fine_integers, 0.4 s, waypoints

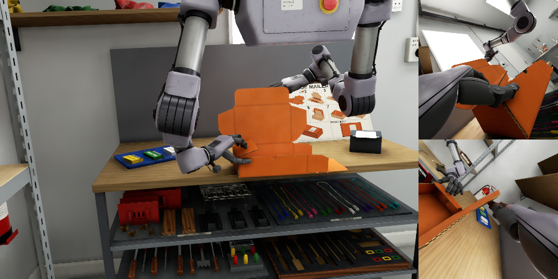R 472 -122 1014, 24 33 -91, -7 95 32, 29, tips 55 104 74, 30 143 97, 5 153 102, -20 145 98, -44 122 86. L 268 104 870, 51 -64 -57, -32 47 -82, 35, tips 76 -33 107, 24 -81 125, 5 -84 125, -14 -84 122, -39 -101 104. Base. Camera -893 311 1214, 97 -8 -23, -10 -99 -4
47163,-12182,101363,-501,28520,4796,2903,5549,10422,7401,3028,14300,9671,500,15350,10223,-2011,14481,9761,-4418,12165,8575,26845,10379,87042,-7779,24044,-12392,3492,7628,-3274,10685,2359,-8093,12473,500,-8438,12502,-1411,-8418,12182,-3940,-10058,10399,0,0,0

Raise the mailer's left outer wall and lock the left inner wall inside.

42987,-11563,101705,-1545,28514,5515,2906,5498,10467,7398,3025,14299,9674,500,15348,10225,-2023,14490,9750,-4401,12091,8569,26739,10435,86834,-7799,24075,-12314,3465,7509,-3029,10809,2360,-7707,12476,500,-8424,12555,-1455,-8484,12217,-3977,-10221,10394,-3,-18,-3
